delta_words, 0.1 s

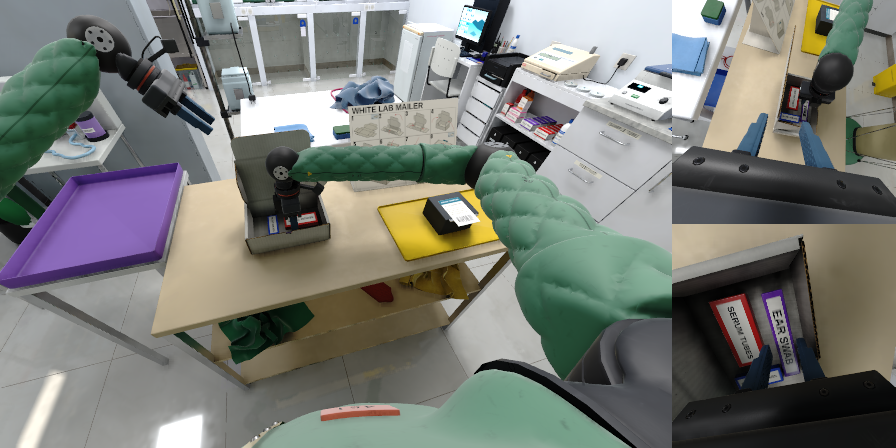R -126 566 513, 2 100 -8, 24 -8 -97, 35. L -313 281 588, 60 79 15, 24 0 -97, 45. Base. Head -14 47. Camera 1443, 0 74 67, 100 0 0

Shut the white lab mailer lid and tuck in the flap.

R right 1 up 45 away 5 tipaway 0 L right 0 B500500500
